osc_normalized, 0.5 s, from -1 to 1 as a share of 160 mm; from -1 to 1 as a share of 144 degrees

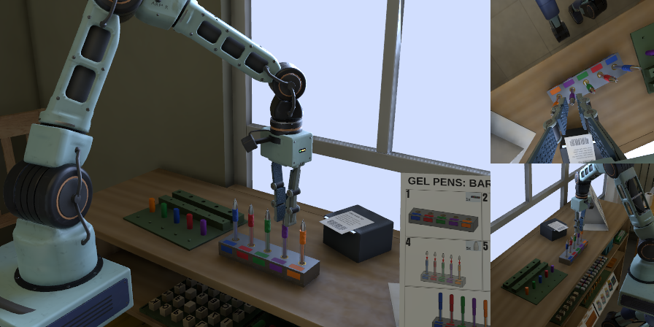R 429 -227 140, 0 0 -100, 31 95 0, 20. Camera -509 -759 644, 78 52 -34, 56 -83 -1

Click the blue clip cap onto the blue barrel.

[0.015, 0.100, 0.277, 0.000, 0.000, 0.021, 0.71]
